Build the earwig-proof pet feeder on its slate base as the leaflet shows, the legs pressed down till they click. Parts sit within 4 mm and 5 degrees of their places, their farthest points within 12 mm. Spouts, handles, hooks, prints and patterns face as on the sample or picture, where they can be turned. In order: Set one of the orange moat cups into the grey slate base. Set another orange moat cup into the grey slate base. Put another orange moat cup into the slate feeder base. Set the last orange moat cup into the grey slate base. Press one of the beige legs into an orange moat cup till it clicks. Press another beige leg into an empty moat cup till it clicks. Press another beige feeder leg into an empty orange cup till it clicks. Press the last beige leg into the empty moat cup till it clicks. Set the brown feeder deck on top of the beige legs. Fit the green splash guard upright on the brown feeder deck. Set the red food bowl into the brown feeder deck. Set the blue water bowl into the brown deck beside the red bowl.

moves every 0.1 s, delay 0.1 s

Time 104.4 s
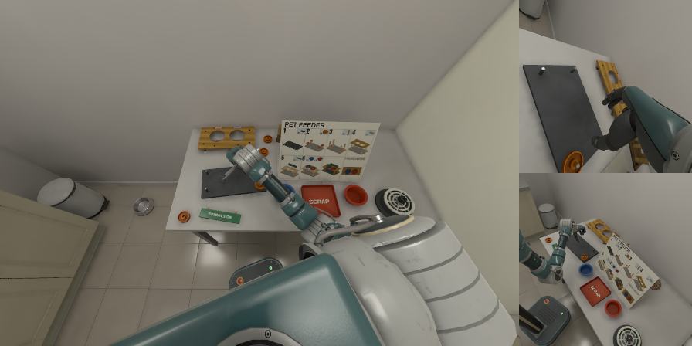C560 R482663350514598513434499575065t515507625i524587626m506587625r490540566l479539559e553634270

B551534578
B551534577
B548532574
B543529568
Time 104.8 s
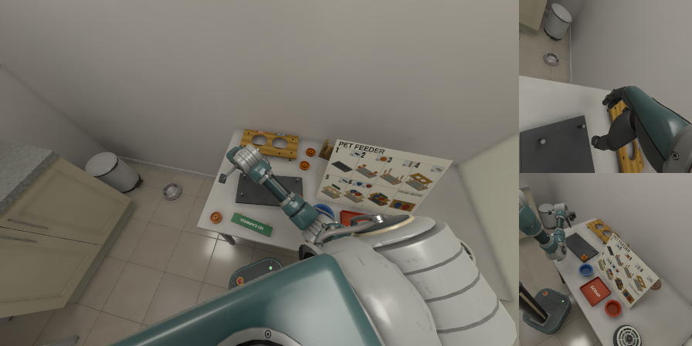C560 R482663349514598513434499575065t515507625i524587626m506587625r490540566l479539559e555634269

R501499498500500500500 B537524558
B529518545
B520512531
B510506515
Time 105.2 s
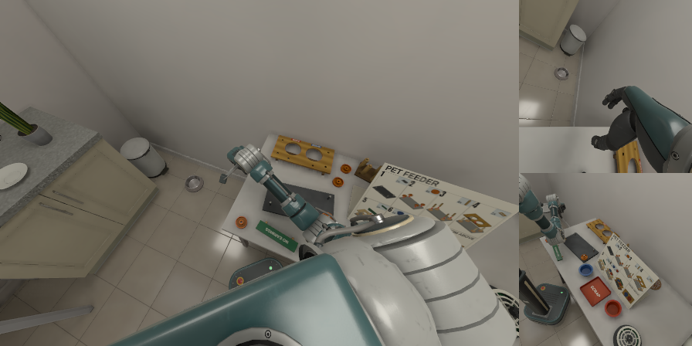C560 R484663349514598513434500575065t515507625i524587626m506587625r490540566l479539559e554634270

hold
hold
hold
hold
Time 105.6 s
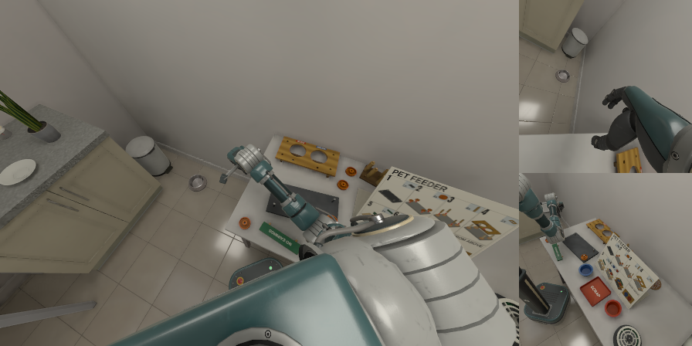C560 R483663350514598513434499575065t515507625i524587626m506587625r490540566l479539559e551634272

hold
hold
hold
hold
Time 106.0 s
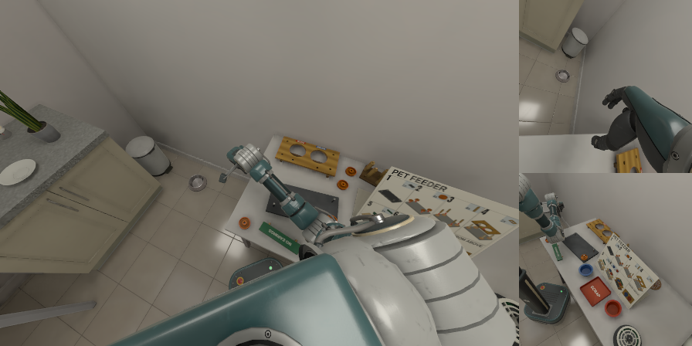C560 R483663350514598513434500575065t515507625i524587626m506587625r490540566l479539559e551634272

hold
hold
R499501499
R499506499e500507501
R499515499e500516501
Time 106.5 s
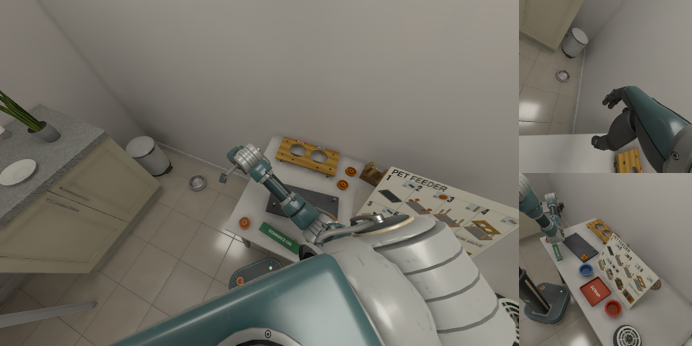C560 R483663350514598513434500575065t515507625i524587626m506587625r490540566l479539559e551634272

R500523498e500523500
R500528499e500524499
R499527499e500523499
R499524499e500522500
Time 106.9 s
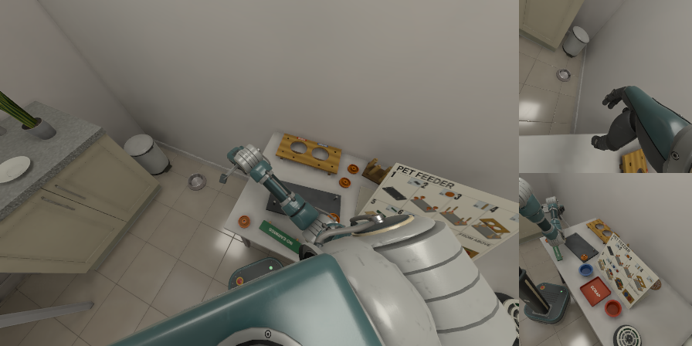C560 R483664350514598513434500575065t515507625i524587626m506587625r490540566l479539559e551634272

R499521498e500522501
R500518498e500522502
R500511499e500517502
Re500508502
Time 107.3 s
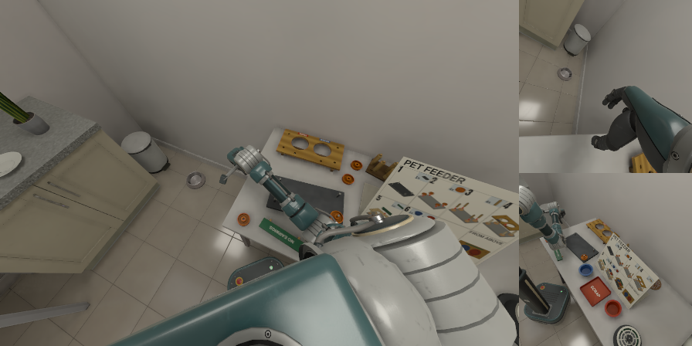C560 R483664350514598513434500575065t515507625i524587626m506587625r490540566l479539559e551634272

R499499499
hold
hold
hold
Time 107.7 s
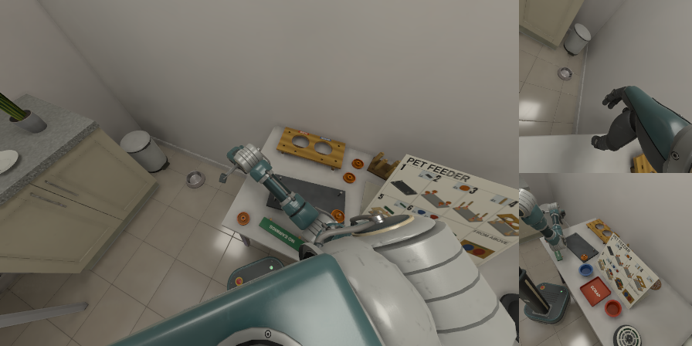C560 R483663350514598513434500575065t515507625i524587626m506587625r490540566l479539559e551634272

R501500489499497501500t500497500i500503500m500503500
R502500478499493501500
R504500466498489502500t500497500
R504501458497486502500
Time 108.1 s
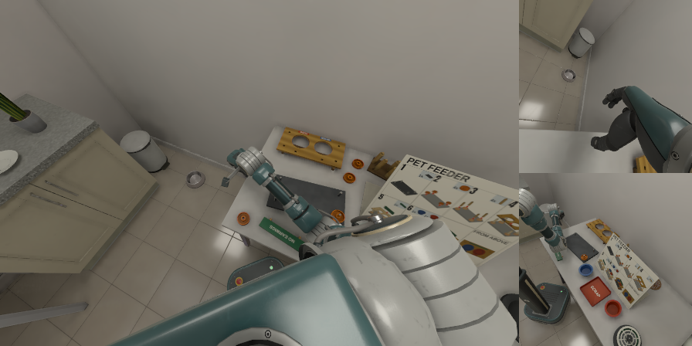C560 R483663345512598513430500571070t515505625i524590626m506590625r490540566l479539559e554634270

R504501452496483503500
R504501448495481503500
R505501447495481503500
R505502447495481502500
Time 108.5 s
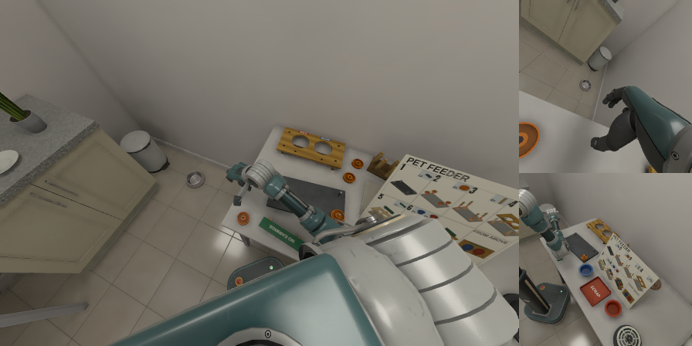C560 R485663326505599509415500553071t515504625i524590626m506590625r490540566l479539559e566633264

R505503448495481502500
R505505449494481502500
R504510453494482501500
R503516460495484501500
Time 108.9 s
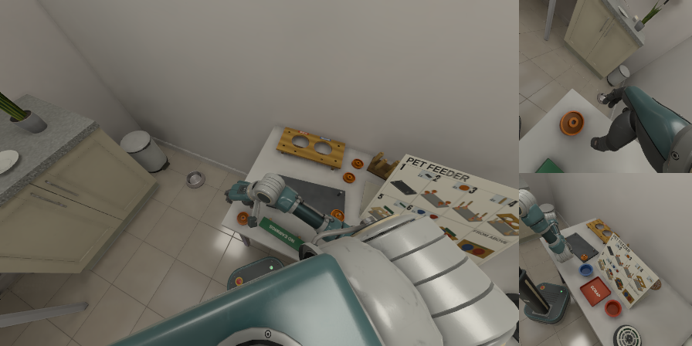C560 R487665306501600503404500529071t515504625i524590626m506590625r490540566l479539559e578629259

R501520475497489501500
R501521489498494500500
R500513498e500501498
R499505500
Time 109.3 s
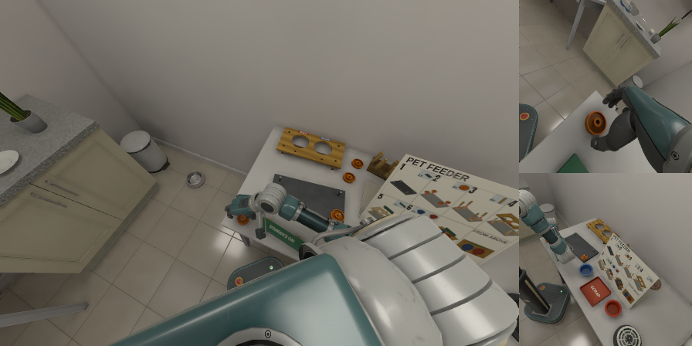C560 R488672297500600499401500515071t515504625i524590626m506590625r490540566l479539559e583627258

hold
hold
R500500500
R500503500t500504500i500496500m500495500
R500508501
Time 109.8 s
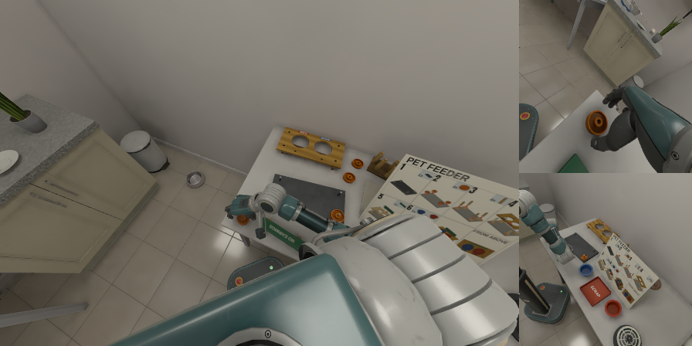C560 R488672297500600499401500515071t515504625i524590626m506590625r490540566l479539559e583627257

R499512501t500504500i500496500m500495500
R499512501t500504500i500496500m500495500
R499509500t500504500i500496500m500495500
R500506499t500504500i500496500m500495500
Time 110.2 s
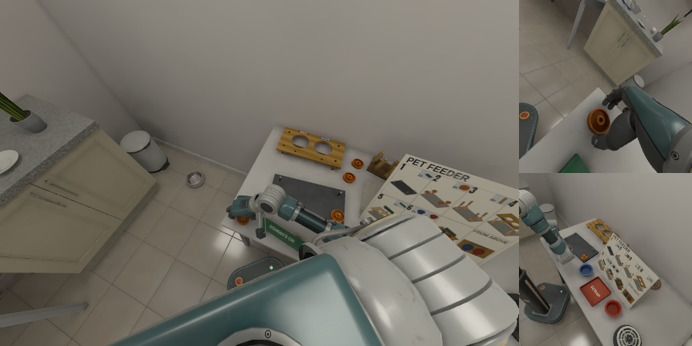C560 R488676298500600499401500515062t515508625i524585626m506584625r490540566l479539559e582627257

Rt500504500i500496500m500495500
Rt500504500i500495500m500495500
R499500499t500504500i500495500m500495500
Rt500504500i500495500m500495500
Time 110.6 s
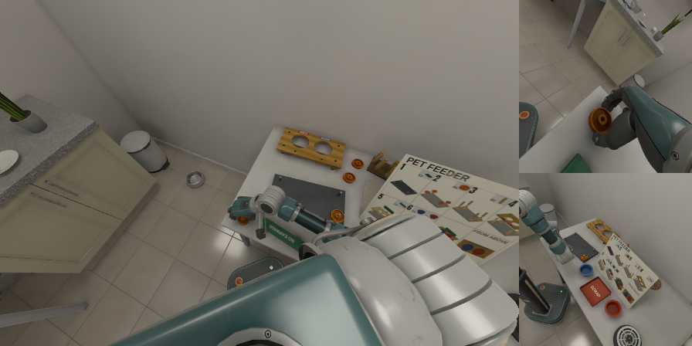C560 R488678298500600499401500515051t515513625i524580626m506578625r490540566l479539559e582627257

Rt500499500i500494500m500501500
Rt500500499i500499500m500499500
Rt500508499i500497499m500497499r500500499
Rt501517498i499495499m500493498r500500497l500500497
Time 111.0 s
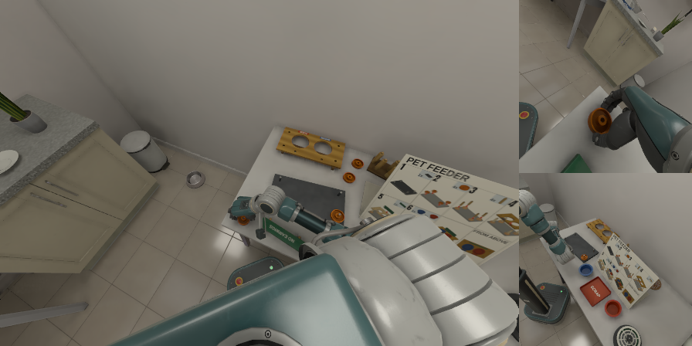C560 R488678298500600499401500515050t515511624i524576626m506577625r490540566l479539559e582627257

Rt501521497i499491498m500491497
Rm500491498r500500497l501500497
Rt501520497i499490499m500490498r500500497l501501498
Rl501501498
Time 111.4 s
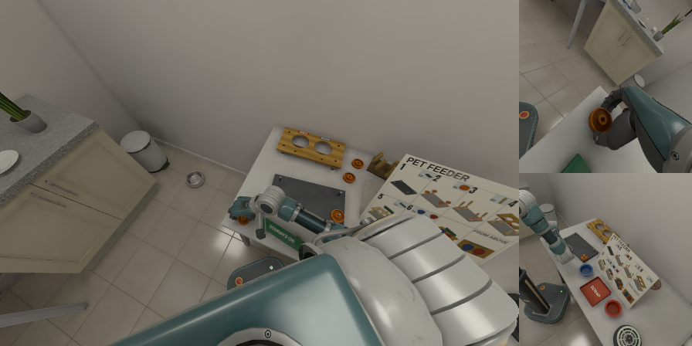C560 R488678298500600499401500515046t515514624i524576625m506576625r490540563l479539557e582627257

Rr500500497l500500498
R500495499i499490498l500500498
R500486499r500501497l500500498
R506477503
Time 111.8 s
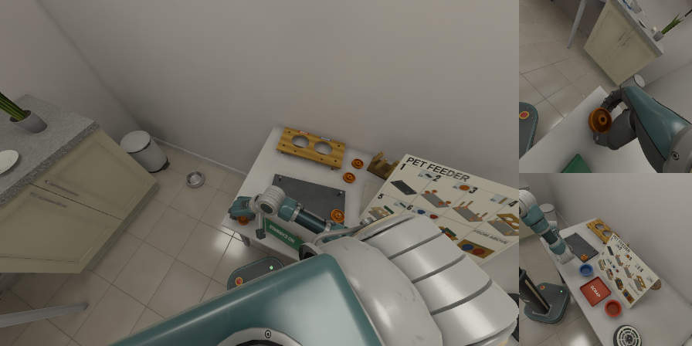C560 R488677297500600499401500515046t515514624i524576626m506576625r490540560l479540554e582627257

R515471509t502520497r500501498l500501498
R528471517
R538474522e533475512
R545479525r500501499l500501499e537469511
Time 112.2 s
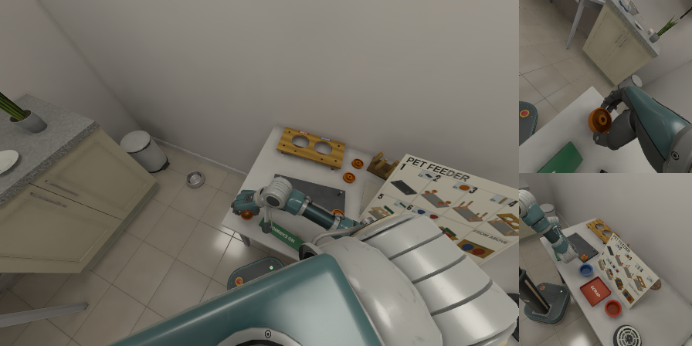C560 R494667301500600499401500515046t515514624i524575625m506575625r490541557l478541552e588623261

R546482526500500500500e538466510
R545485526e535466509
R541490523r499501499
R531499518500500500500
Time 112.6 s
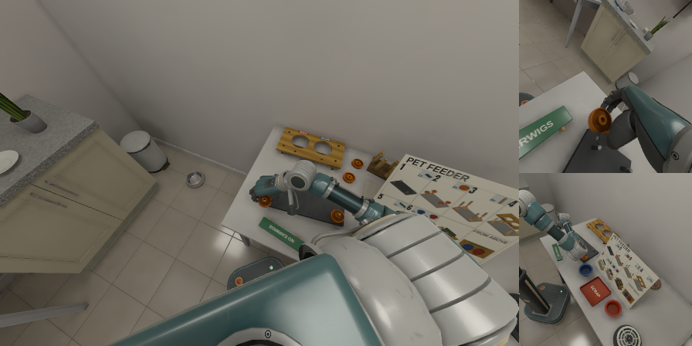C560 R511660312500600499401500515046t515514624i524575625m506575625r490542556l478542551e602611265

R518509510
R507513503
hold
hold
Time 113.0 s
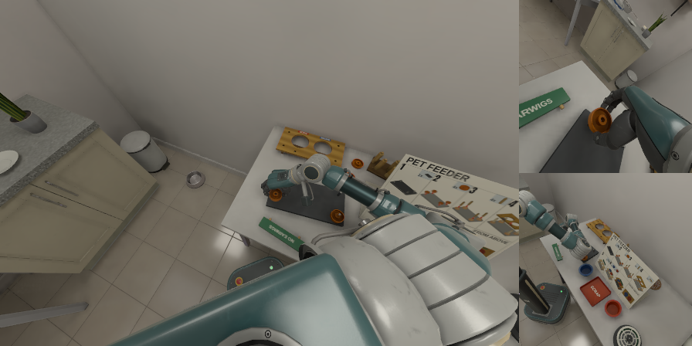C560 R520662317500600499401500514046t515514624i524575625m506575625r489542556l478542551e606605265

R499500499501500500500
hold
hold
hold
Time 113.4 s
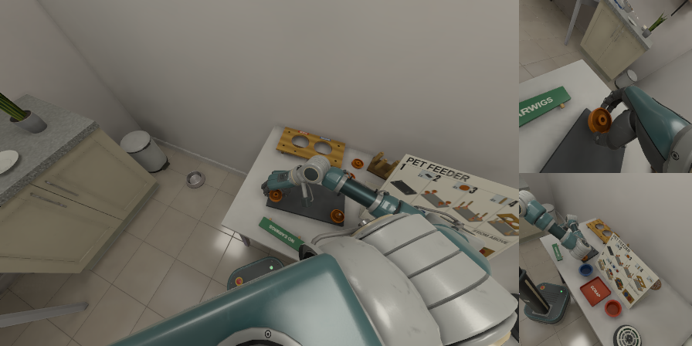C560 R520662317500600500401500515046t515514624i524575625m506575625r489542556l478542551e606605265

R499499499
hold
R499499499
R499499499
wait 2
R499501499
R499503499t503520497r500501500
R499506499
R499507498
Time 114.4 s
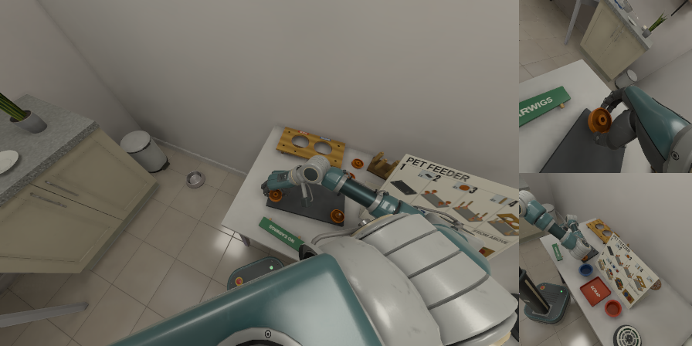C560 R520663317500600500401500515046t515514624i524575625m506575625r489542556l478542551e606606265

R499509498
R499510498
R499513499
R499514499
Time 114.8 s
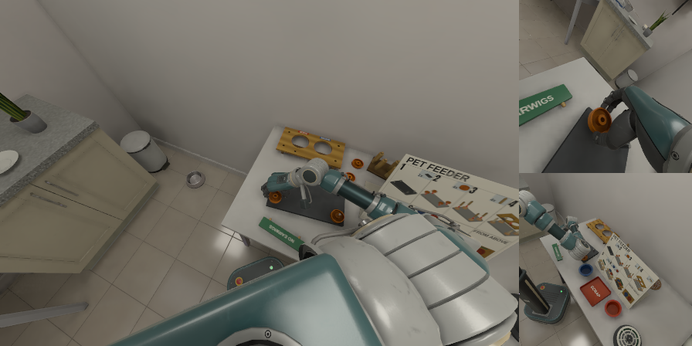C560 R520666317500600500401500515046t516514624i524575625m506575625r490543556l478542551e605607264

R500514499
R500511499
R500509499
R499505499
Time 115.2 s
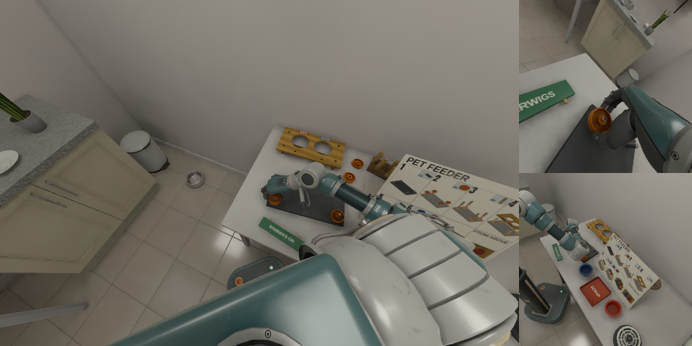C560 R520672317499600500401500515046t516514624i524575625m506575625r490543556l478542551e604609264

R499502499
hold
Rt500520497
hold
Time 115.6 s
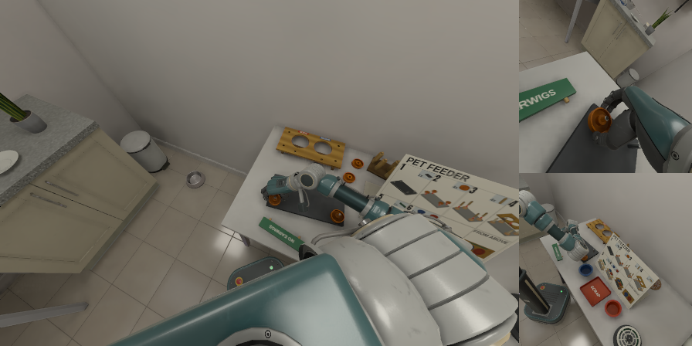C560 R520673317499600500401500515046t516514624i524575625m506575625r490543556l478542551e603609263

hold
R499501499t501510499i499495499m500495499
R499502499t501500500i500501500m500499500
R499502499t501499500m500501500
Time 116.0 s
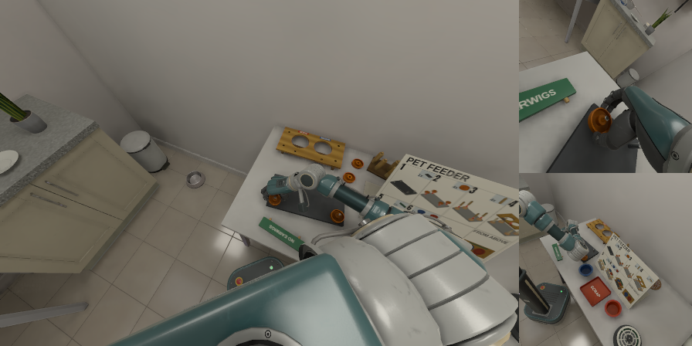C560 R520674317500600500401500515047t516513624i524576625m506575625r490543556l478542551e603609263

R500499499t500499500i500502500m500502500
R500490499t500499500i500502500m500502500
R501480500500501499500t500498500i500503500m500503500
R508471504501507499500t500493500i500509500m500509500r500498503l501498502
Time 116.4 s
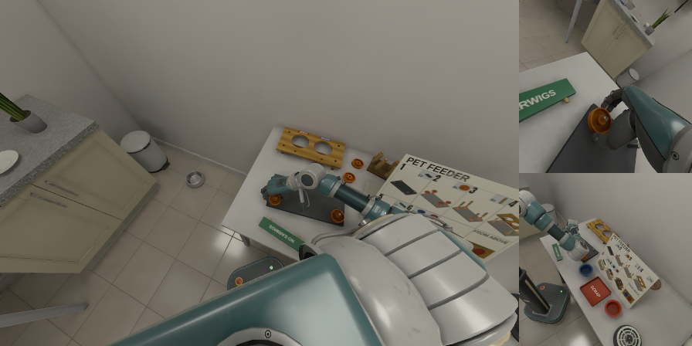C560 R520672317499600500401499515051t516511624i524578625m506578625r490543556l478542551e604609263

R518469508502514499500t499491500i500512500m500512500r500497504l500499503e516483489
R533475515503522500500t499493500r500498506l501498506e518481479
R544485521503526499500t499497500l500500504e516484474
R550494525503529498500l500500502
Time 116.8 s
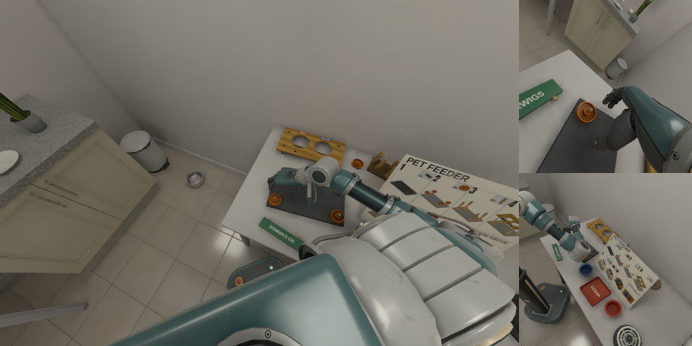C560 R529661322501600502407500536071t515503624i524590625m507589626r490540561l478540555e609603260

R551498526503529498500m500501500r500500502l500500502
R551501524503529497500r500500502
R552502523503529497500
R552502521503529496500r500500502l501500501
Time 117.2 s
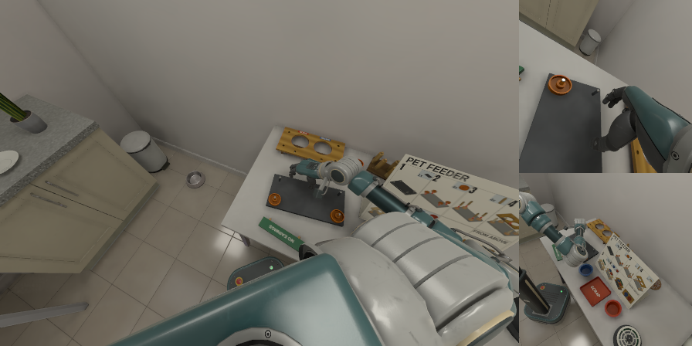C560 R550660332505600505428500569072t515503624i524590625m507590625r490540564l478540558e612601250

R554503520502529496500e486517480
R554503517502529496500r500500502
R555503516501529496500l500499501
R555503513501529496500
